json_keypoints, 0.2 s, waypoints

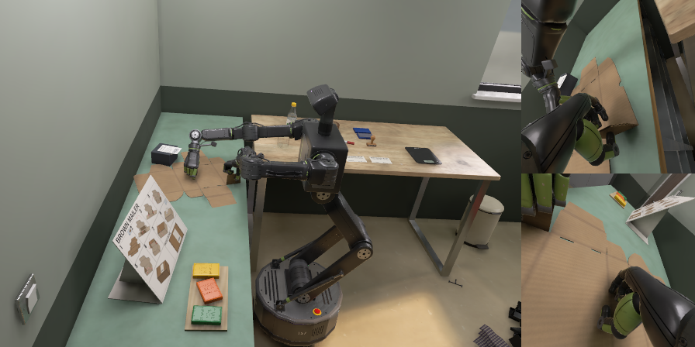R 632 -166 -1, 1 1 -100, 6 100 1, 13, tips 17 27 106, 17 67 108, 6 44 75, -10 40 66, -22 39 60. L 432 -124 32, 13 6 -99, -53 85 -2, 12, tips 18 -27 106, 18 -64 108, 6 -43 75, -10 -40 66, -21 -39 60. Base. Camera 458 1694 1130, -8 -86 -50, -99 4 9
{"right": {"points": [630.2, -167.9, 118.7, 630.9, -182.7, -1.5, 632.9, -150.1, -1.1], "thumb": [17.5, 27.5, 106.5], "index": [17.3, 66.6, 107.7], "middle": [6.2, 43.5, 74.7], "ring": [-9.8, 40.3, 65.8], "little": [-21.6, 39.2, 60.1]}, "left": {"points": [416.1, -130.8, 150.9, 423.1, -110.7, 31.7, 440.0, -137.7, 32.4], "thumb": [17.5, -27.1, 106.3], "index": [18.0, -64.4, 107.7], "middle": [6.3, -43.5, 74.6], "ring": [-9.9, -40.3, 65.9], "little": [-21.5, -39.0, 60.1]}, "base": [0.0, 0.0, 0.000]}

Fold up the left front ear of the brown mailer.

{"right": {"points": [628.8, -169.5, 106.7, 628.7, -187.1, -13.2, 630.7, -152.2, -13.3], "thumb": [17.0, 27.6, 106.8], "index": [15.3, 70.7, 111.6], "middle": [6.1, 43.7, 75.0], "ring": [-9.8, 40.3, 65.6], "little": [-21.4, 39.3, 60.2]}, "left": {"points": [416.8, -131.2, 149.5, 424.1, -112.1, 30.3, 439.9, -137.2, 31.0], "thumb": [17.8, -27.4, 106.2], "index": [18.0, -59.5, 107.7], "middle": [6.1, -43.7, 74.1], "ring": [-9.9, -40.3, 66.6], "little": [-20.5, -39.0, 59.7]}}
